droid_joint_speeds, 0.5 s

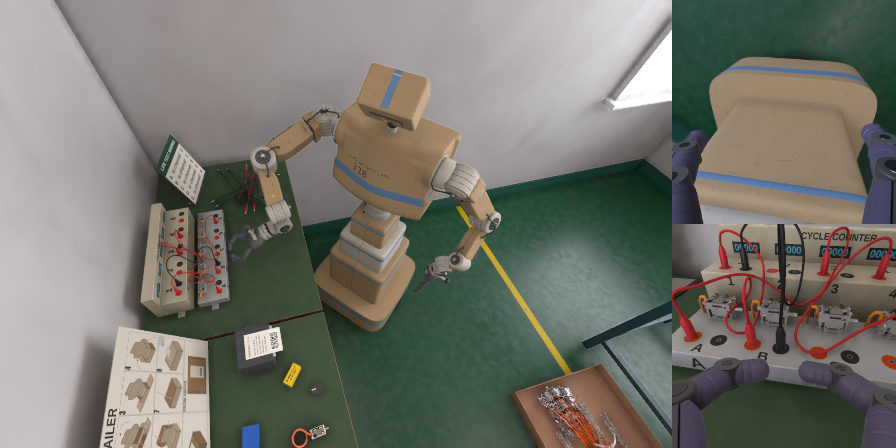R joints 82 21 -109 82 -71 -75 -83, 592 -323 866, 81 -47 -35, -52 -86 -3, 22, tips 0 -19 130, 0 19 131. L joints -32 28 -7 85 -44 -37 -122, 26 315 501, -13 -23 -96, 99 7 -15, 126, tips 0 75 146, 0 -74 147. Torso joints 447. Base. Camera 887 354 1890, -51 -33 -80, -57 82 2

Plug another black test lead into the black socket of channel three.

[0.42, 0.07, -0.04, 0.37, -0.34, 0.93, 0.42, 0.83, 0.000, 0.000, 0.000, 0.000, 0.000, 0.000, 0.00, 0.00, 0.00, 0.00, 0.00, 0.00, 0.00, 0.00, 0.000, 0.000, 0.000, 0.000, 0.000, 0.000, 0.000, 0.000, 0.000, 0.000]
